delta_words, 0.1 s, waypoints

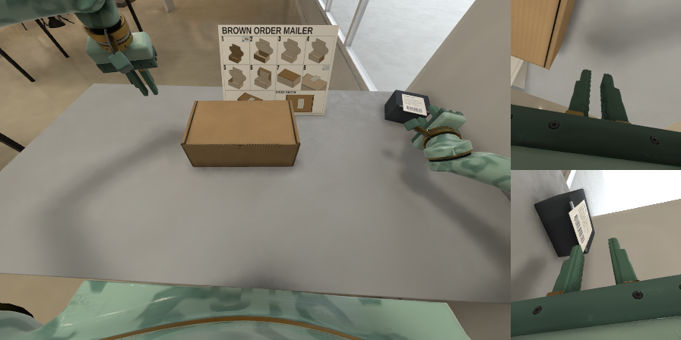R 553 355 452, 38 13 92, 5 -99 12, 32. L -279 253 424, -5 97 23, -97 0 -23, 14. Base. Head 3 56. Camera 474, 0 83 56, 100 0 0

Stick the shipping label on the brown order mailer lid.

R right 2 down 9 away 5 tipaway 0 L right 0 tipright 1
